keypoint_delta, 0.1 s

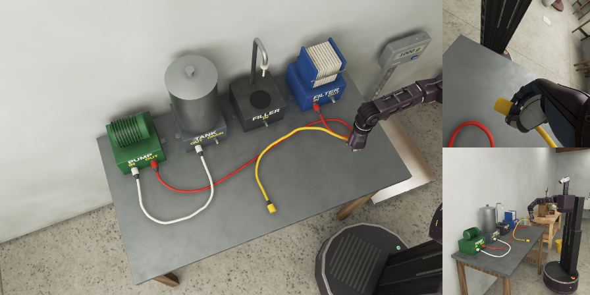R 481 1343 621, -4 90 44, -2 44 -90, 17, tips 13 24 104, 19 56 105, 5 51 105, -8 36 46, -18 35 43. Base. Camera 1488, -3 91 41, 100 3 0

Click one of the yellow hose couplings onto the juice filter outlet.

R517512510468490506477481536t502518494i499489497m500492496r500499500l500500500 B500500500
